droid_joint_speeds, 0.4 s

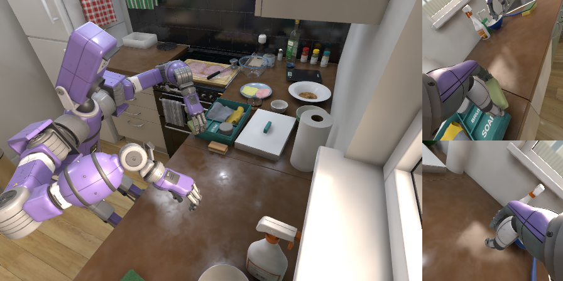R joints 141 56 -96 106 73 -68 49, 587 -211 133, 9 1 -100, 99 9 9, 28, tips 15 25 124, 21 69 125, 4 69 125, -13 69 121. L joints 110 69 -61 121 92 -70 6, 466 189 100, 1 -1 -100, -69 72 -2, 79, tips 15 -1 125, 21 -97 127, 4 -93 126, -13 -93 122. Torso joints 370. Base. Camera 812 -594 754, -25 71 -66, 96 29 -5

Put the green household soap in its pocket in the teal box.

[0.02, 0.00, 0.01, 0.00, 0.02, -0.02, -0.01, 0.70, 0.000, 0.000, 0.000, 0.000, 0.000, 0.000, 0.000, 0.000, 0.000, 0.000, 0.000, 0.000, 0.07, 0.05, -0.06, -0.34, 0.56, -0.08, -1.00, 0.33, 0.000, 0.000, 0.000, 0.000, 0.000, 0.000, 0.000, 0.000, 0.000, 0.000, 0.000, 0.000, -0.008, 0.000, 0.000, 0.000]
